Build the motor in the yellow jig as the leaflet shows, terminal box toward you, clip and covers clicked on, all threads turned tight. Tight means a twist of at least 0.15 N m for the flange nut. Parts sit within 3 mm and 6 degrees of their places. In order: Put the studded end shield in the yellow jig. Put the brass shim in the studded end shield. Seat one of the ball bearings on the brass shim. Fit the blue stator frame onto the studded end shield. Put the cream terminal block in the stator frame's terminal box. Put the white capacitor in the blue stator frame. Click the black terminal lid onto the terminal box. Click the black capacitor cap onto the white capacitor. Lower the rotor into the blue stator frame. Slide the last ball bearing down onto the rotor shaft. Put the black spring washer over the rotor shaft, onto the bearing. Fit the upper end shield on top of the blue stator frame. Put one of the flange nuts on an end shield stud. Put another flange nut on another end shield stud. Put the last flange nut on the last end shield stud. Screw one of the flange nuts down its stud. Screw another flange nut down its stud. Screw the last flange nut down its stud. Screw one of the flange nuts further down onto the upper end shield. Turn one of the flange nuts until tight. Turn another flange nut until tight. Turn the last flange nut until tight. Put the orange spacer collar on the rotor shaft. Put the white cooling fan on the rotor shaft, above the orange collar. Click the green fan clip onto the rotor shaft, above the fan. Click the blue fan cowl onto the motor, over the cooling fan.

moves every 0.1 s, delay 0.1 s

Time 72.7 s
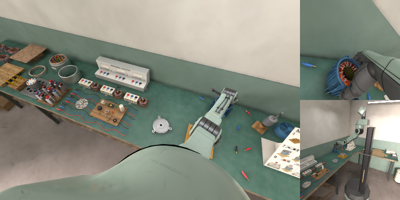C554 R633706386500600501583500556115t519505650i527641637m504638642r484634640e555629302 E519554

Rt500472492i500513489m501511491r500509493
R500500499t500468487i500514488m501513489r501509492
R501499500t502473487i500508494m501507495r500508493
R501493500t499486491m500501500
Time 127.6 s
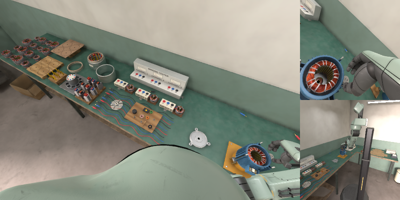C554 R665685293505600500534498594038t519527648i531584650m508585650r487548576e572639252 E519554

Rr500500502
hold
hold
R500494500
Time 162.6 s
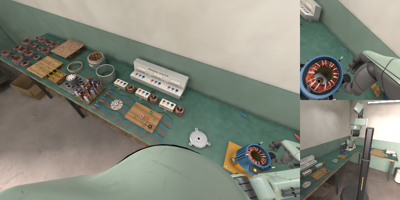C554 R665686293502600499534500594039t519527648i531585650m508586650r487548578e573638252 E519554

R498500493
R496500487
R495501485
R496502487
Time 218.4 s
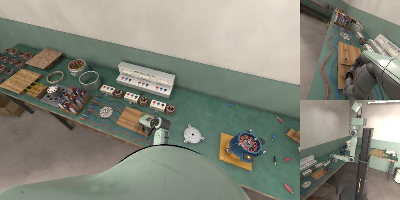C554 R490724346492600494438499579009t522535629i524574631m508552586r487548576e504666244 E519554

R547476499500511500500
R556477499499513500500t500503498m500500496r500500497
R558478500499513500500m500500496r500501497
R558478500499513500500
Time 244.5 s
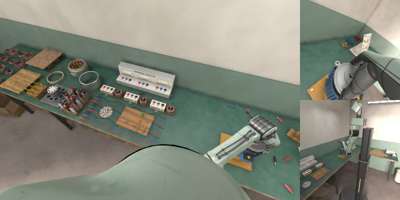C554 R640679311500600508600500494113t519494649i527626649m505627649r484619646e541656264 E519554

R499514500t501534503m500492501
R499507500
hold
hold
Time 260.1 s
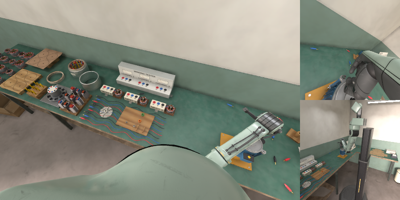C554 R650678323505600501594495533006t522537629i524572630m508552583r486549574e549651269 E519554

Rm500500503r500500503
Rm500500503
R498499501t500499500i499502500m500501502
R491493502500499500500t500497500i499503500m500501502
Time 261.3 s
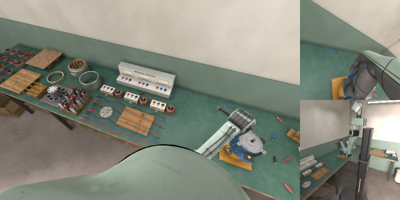C554 R613674330506600502588494548009t522536629i523576631m508553590r486548579e528661263 E519554

R437500512500492502500
R436500512500492501500
R436501512500492501500
R437501512500491501500
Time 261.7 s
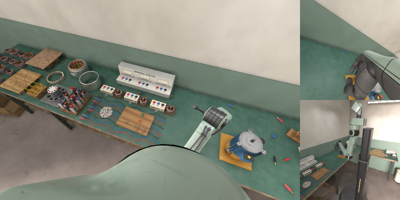C554 R586674335505600502582495558009t522536629i523576631m508553590r486548579e515664257 E519554

R437500512500491502500
R437501512500492502500
R437502512500492501500
R437506512500492501500
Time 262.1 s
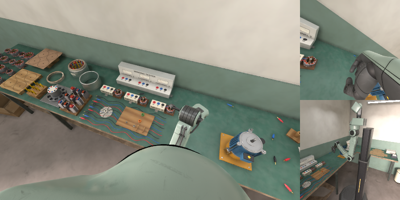C554 R558674340504600503574495567009t522536629i523576631m508553590r486548579e507665250 E519554

R437511512500492502500
R439518512500492502500
R441524512500492501500
R443528511500492501500
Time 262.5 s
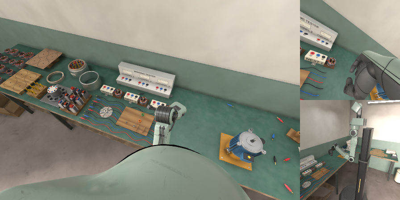C554 R531678346504600503565495575009t522536629i523576631m508553590r486548579e504666244 E519554

R444531511500492501500
R445533511500492502500
R444534511500493502500
R445533510500493501500
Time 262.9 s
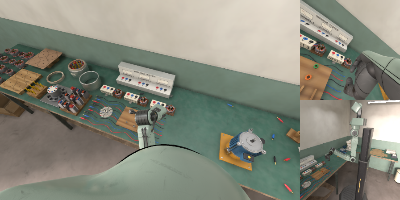C554 R506691350503600503556496583009t522536629i523576631m508553590r486548579e504666242 E519554

R445533510500493501500
R445533511501493501500
R444533511501492501500
R445532510500493502500
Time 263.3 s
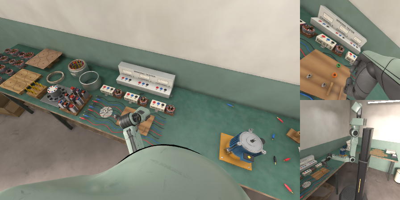C554 R483706355503600503548496588009t522536629i523576631m508553590r486548579e502666246 E519554

R450531510500494502500
R464528507500495501500
R479523504500496501500
R490513502
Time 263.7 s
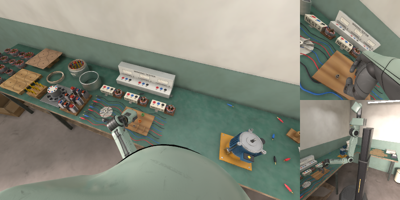C554 R462719359503600503540496592009t522536629i523576631m508553590r486548579e497665253 E519554

hold
hold
hold
R494508503500497500500
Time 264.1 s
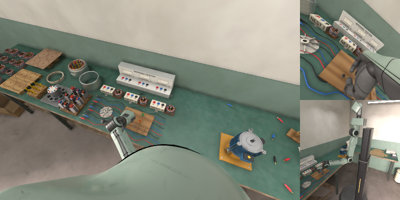C554 R460722359502600503538496592009t522536629i523576631m508553590r486548579e496665254 E519554

R490516506500493500500
R492517505
R497514502
R500509500
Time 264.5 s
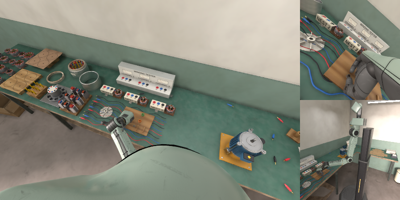C554 R457728361502600503532497595009t522536629i523576631m508553590r486548579e495665256 E519554

R501503499
hold
hold
R501502500t500502500i500498500
R501503500500499501500t500505500i500495500
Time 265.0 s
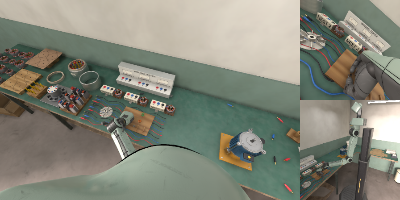C554 R457729361501600503532496595008t522537629i523576630m508553590r486548579e495665256 E519554

hold
Ri500496500
Ri500496501
Rt500501501i500496501
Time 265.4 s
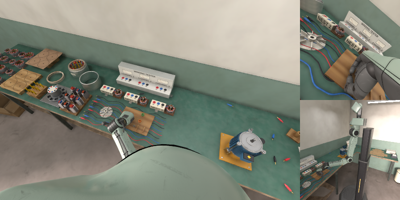C554 R456730361500600504532496595002t522541628i524572630m508553590r486548579e495665256 E519554

Rt500502501i500496501
Rt500499500i500500499
Rt500501499i500499499m500500497r500500498
Rm500500496r500500496
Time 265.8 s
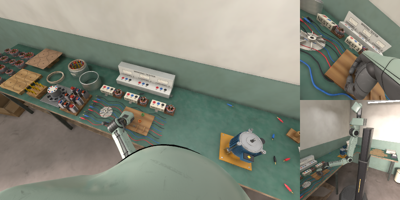C554 R456729362500600504532496595000t522542629i524569631m508553590r486548579e496665256 E519554

Rt500502500i500497500
Rm500500496r500500497
R501501499m500500496r500501498
hold
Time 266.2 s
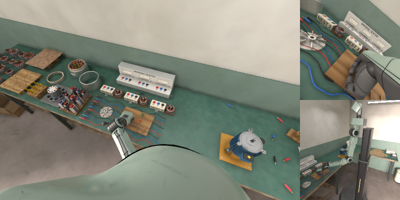C554 R457729362500600504532496595000t522542628i524569630m508553585r486548575e496665256 E519554

hold
hold
R505488497
R513475495
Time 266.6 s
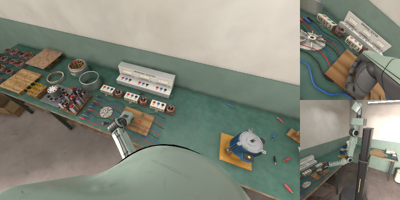C554 R457729361500600504532496595000t522542628i524568631m508553582r486549574e496665256 E519554

R528467492t500503499r500500499
R543464486
R550463484500501499500
R551463484
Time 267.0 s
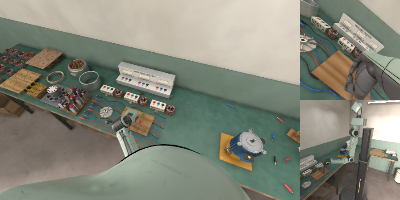C554 R468716357500600504532497595000t522542629i524568631m508553582r486549573e501666248 E519554

R552463484
R551464484
R551464484
R552463484499501500500
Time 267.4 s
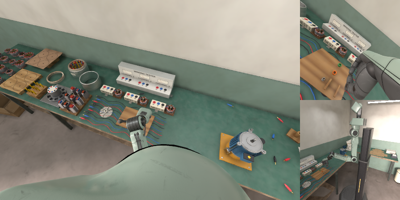C554 R491700350500600504532496595000t522542629i524568631m508553582r486549573e505666237 E519554

R551463484
R549465485
R548470485
R548474486
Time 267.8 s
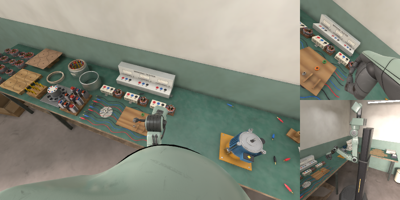C554 R512684343500600504533497594000t522542629i524568631m508553582r486549573e503665234 E519554

R547481486500501499500
R547490486
R546496486
R547499485499501499500
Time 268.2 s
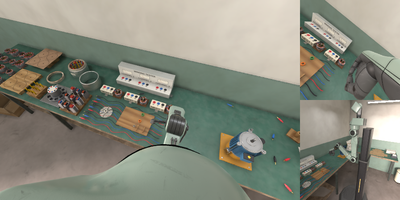C554 R533676337500600504533496594000t522542629i524568631m508553582r486549573e501666237 E519554

R548500485
R549500485
R551500484
R553500484
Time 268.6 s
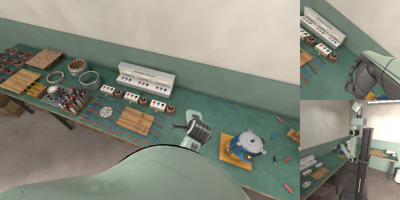C554 R554676330500600504534497594000t522542629i524568631m508553582r486549573e503666242 E519554

R556500482500501499500
R560500481
R562500481
R562500481499501499500
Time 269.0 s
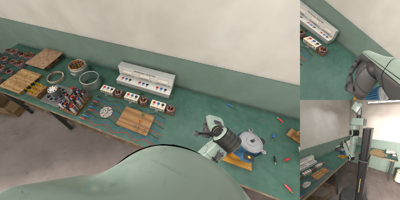C554 R579676322500600504534496594000t522542629i524568631m508553582r486549573e513665249 E519554

R561500481
R561500481
R560500481
R558500482
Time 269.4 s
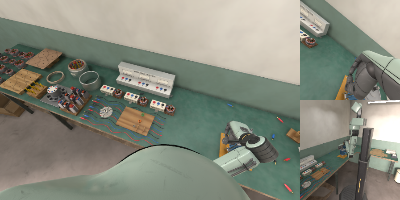C554 R606676314500600504535496594000t522542629i524568631m508553582r486549573e531662253 E519554

R544505486500501499500
R526510492
R510508497
R502502500
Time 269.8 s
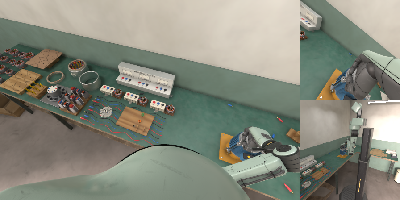C554 R625678307500600504535496594000t522542629i524568631m508553582r486549573e543657254 E519554

hold
hold
R496504500
R493507500
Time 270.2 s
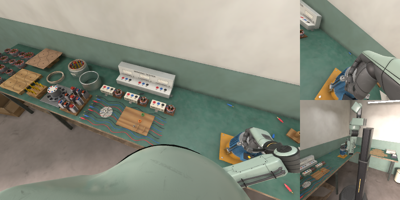C554 R627679307501600504536496593000t522542629i524568631m508553582r486549573e544657254 E519554

R492508500
R492508500
R496506501
R500503501
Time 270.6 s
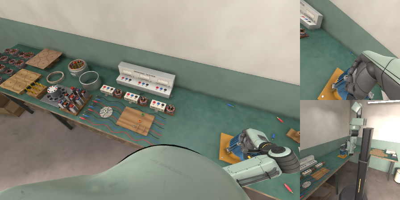C554 R624682307501600504536496593000t522542629i524568631m508553582r486549573e540658253 E519554

R502502501
R502502501
R501502501
R501502501t501502499i500497498
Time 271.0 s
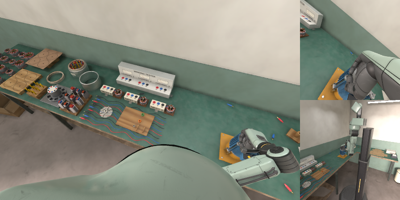C554 R624683307501600504536496593000t522542629i524568631m508553582r486549573e540658253 E519554

R501501501
R501501501
R500502500
R499502500
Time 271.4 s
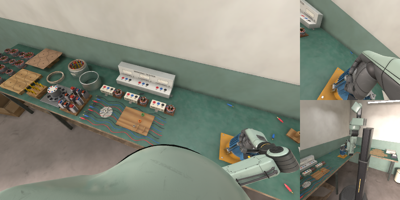C554 R624684308501600504536496593000t523542629i524568630m508553582r486549573e540658253 E519554

R499503500
R500503500
R500502500
R500501500
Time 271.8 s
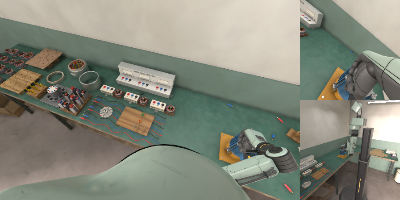C554 R624685308501600504536496593000t523542628i525568630m508553582r486549573e540658253 E519554

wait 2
Rt500501500i500499500
Rt500499500i500499500
R500499500i500501500
R500498500t500499500
R502492499t500499500i500502500
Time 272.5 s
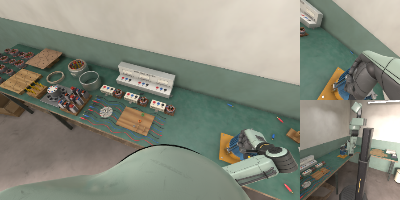C554 R624685308501600504536496593000t523541629i525568630m508553582r486549573e540659253 E519554

R505484498t500498500
R508482497i499504500m500500502r500500502
R510486497m500500503r500499504
R507493498t500500499m500501504r500499505
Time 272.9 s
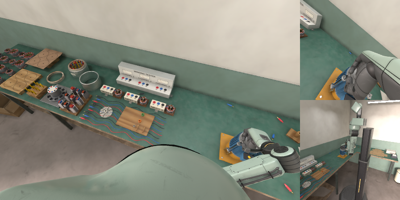C554 R626680307502600504536496593003t522539629i524570630m508553582r486549573e543657254 E519554

Ri500501501m500500503
Rm500500503r500500503
R499500500
R498499500t500499501i500502500m500500502
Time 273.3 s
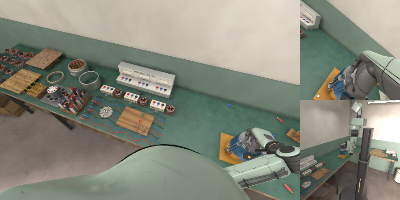C554 R628678306501600504536496593004t522539628i524573631m508553587r486548579e545656254 E519554

R491493502t500497501i500503500m500500502
R481487506i499503500
R463490511
R448496515
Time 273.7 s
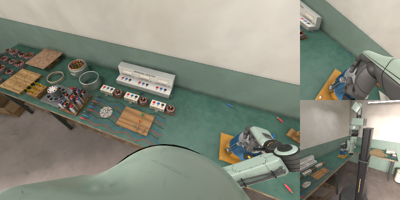C554 R624675308501600504536496593008t522537629i524576631m508553589r486548580e543657254 E519554

R440500517
R439500518
R439501518
R440501518
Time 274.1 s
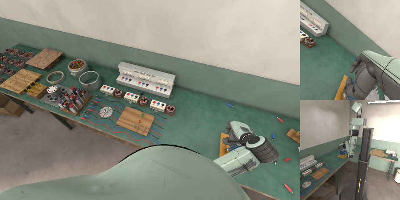C554 R600674315502600503536496593009t522536629i523576631m508553589r486548580e526663253 E519554

R440500518
R440500518500499501500
R442500517
R444500516
